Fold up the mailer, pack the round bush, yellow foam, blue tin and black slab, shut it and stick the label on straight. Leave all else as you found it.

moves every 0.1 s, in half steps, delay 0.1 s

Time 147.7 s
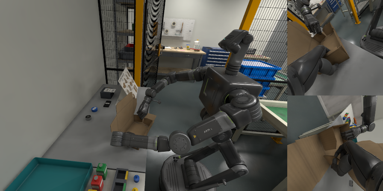C529 R500667455454589502496500400000t518536606i519550608m507545563r490543556l478542551e572606533 L487675394504600509462510408008t514461622i519439624m505438624r488437621l473436609e546617354

hold
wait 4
L500496500t504473487r501509496l502502499
hold
hold
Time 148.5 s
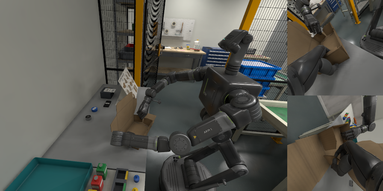C529 R500667455454589502496500400000t518536606i519550608m507545563r490543556l478542551e572606533 L487674394504600509462510408008t514461622i519439624m505438624r488437621l473436609e546617354

Lr500508497l501500500
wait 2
L502496498506500499500
L502496498512498496500
L499496496514498496500
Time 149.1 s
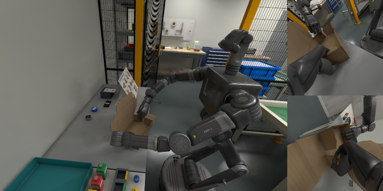C529 R500667455454589502496500400000t518536606i519550608m507545563r490543556l478542551e572606533 L487674394505599511462513408008t514461622i519439624m505438624r488437621l475436609e545616354

L499498496514498496500r501509496l500501500
L499498494514498496500
L499498496515498494500
L499494496517498493500
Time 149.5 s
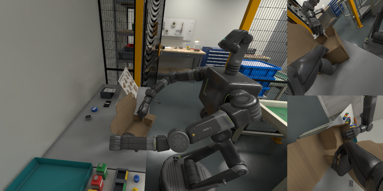C529 R500667455453589502496500400000t518536606i519550608m507545563r490543556l478542551e572606533 L487675394508598518463519409008t514462622i519439624m505438624r488437621l474435609e544614356

L504492497517498493500
L506492497514496496500e484474516
Le493488507
Li501518492m500506497r501507497l499502500
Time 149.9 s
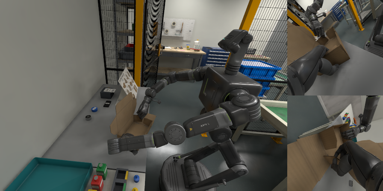C529 R499666455453588501496500400000t518536606i519550608m507545563r490543556l478542551e572606533 L487675394510597523462525411009t514463622i519440624m505439624r489439620l475434609e540608361

hold
hold
R504502499502498500500t501515490 L506498499504490499500e521540463
R504502499502496500500 L516496498502486500500
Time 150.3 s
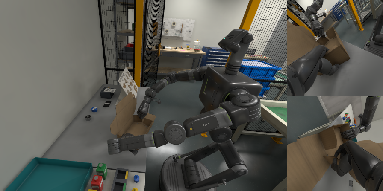C529 R499666455453589501496500400000t518536606i519550608m507545563r490543556l478542551e572606533 L487675394510597523462525411009t514463622i519440624m505439624r489439620l474434609e540608361

R504500497 L530496496500484500500
R501500496500496500500 L533496493498484500500
R501500496500494500500 L534496495494482503500
R501500496500492502500 L544498498490478503500r500506497l500503500
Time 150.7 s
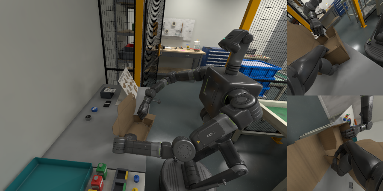C529 R500667454454589500499500400000t518536606i519550608m507545563r490543556l478542551e572606533 L491674393507598519469520407008t514463622i519441624m505439624r489439620l474435609e550621349

R501500494500490502500 L556500498484472504500
R501500492500488500500 L564500497480470503500
R503500490500488500500 L561498499480472503500t504471486i501521491m500509496l500502499
R503500490500490500500 L553498500482476503500
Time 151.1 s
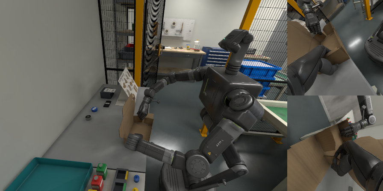C529 R500667453454589496507500400000t518536606i519550608m507545563r490543556l478542551e571606532 L502675392501600506488506401007t514462622i522441624m505440623r489439620l474437609e566631335

R501500492500492500500 L541500502486482502500t503470486i498522490r500505498l499501500
L524500501i492524487m500507497l499499501
R500500500
L502500500500500498500t504468484i498520490l499501500
